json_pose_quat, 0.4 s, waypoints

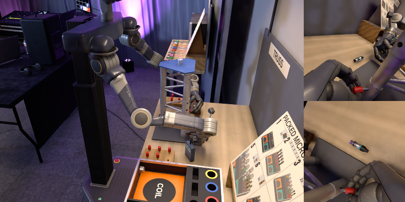R 475 -131 62, -78 48 -41, 59 34 -73, 8, tips 16 34 124, 24 58 126, 7 57 125, -10 43 56, -22 42 51. L 472 107 62, -42 -71 -56, -86 51 0, 8, tips 15 -34 124, 23 -58 125, 6 -55 125, -10 -43 56, -22 -42 51. Base. Camera 497 -1200 861, -17 85 -49, 98 19 -2
{"right": {"position": [0.475, -0.131, 0.062], "rotation": [0.533, -0.567, -0.620, 0.104], "gripper": 0.008, "thumb": [0.016, 0.034, 0.124], "index": [0.024, 0.058, 0.126], "middle": [0.007, 0.057, 0.125], "ring": [-0.010, 0.043, 0.056], "little": [-0.022, 0.042, 0.051]}, "left": {"position": [0.472, 0.107, 0.062], "rotation": [0.406, 0.438, -0.767, 0.232], "gripper": 0.008, "thumb": [0.015, -0.034, 0.124], "index": [0.023, -0.058, 0.125], "middle": [0.006, -0.055, 0.125], "ring": [-0.010, -0.043, 0.056], "little": [-0.022, -0.042, 0.051]}, "base": [0.000, 0.000, 0.000]}

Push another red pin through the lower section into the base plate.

{"right": {"position": [0.469, -0.122, 0.061], "rotation": [0.534, -0.566, -0.620, 0.103], "gripper": 0.000, "thumb": [0.017, 0.046, 0.121], "index": [0.022, 0.051, 0.123], "middle": [0.006, 0.053, 0.124], "little": [-0.021, 0.041, 0.052]}, "left": {"position": [0.467, 0.098, 0.062], "gripper": 0.000, "thumb": [0.015, -0.043, 0.122], "index": [0.023, -0.054, 0.124], "middle": [0.006, -0.050, 0.123]}}
